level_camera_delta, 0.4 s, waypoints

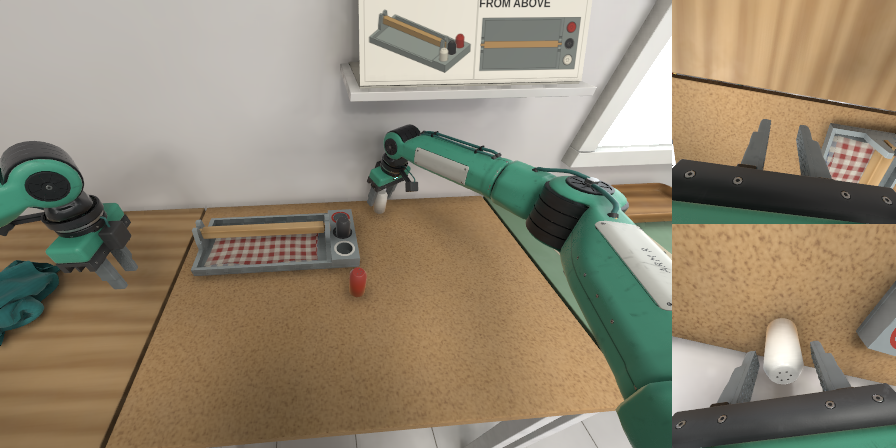R 133 511 688, -14 97 22, -83 0 -56, 58. L -383 407 317, 0 100 0, -7 0 100, 30. Base. Head -5 42. Camera 559, 0 67 74, 100 0 0

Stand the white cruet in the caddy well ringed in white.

R501499499500500500470 L500500500 B500500500 E499500
